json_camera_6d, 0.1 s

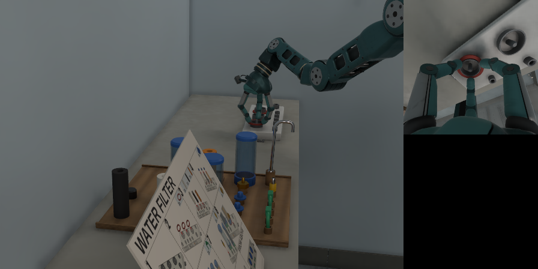R 189 -57 1768, -1 95 32, 97 -7 24, 42, tips 0 -28 152, 26 15 152, -27 15 152. Base. Camera 554, 1 -95 -31
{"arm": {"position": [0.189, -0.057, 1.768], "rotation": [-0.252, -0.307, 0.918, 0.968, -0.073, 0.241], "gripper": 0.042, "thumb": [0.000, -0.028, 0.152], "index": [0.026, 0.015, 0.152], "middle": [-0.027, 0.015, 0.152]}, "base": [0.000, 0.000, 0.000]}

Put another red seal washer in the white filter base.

{"arm": {"position": [0.189, -0.055, 1.768], "rotation": [-0.252, -0.308, 0.917, 0.968, -0.073, 0.241], "gripper": 0.027, "thumb": [0.000, -0.019, 0.149], "index": [0.013, 0.008, 0.147], "middle": [-0.014, 0.007, 0.147]}, "base": [0.000, 0.000, 0.000]}
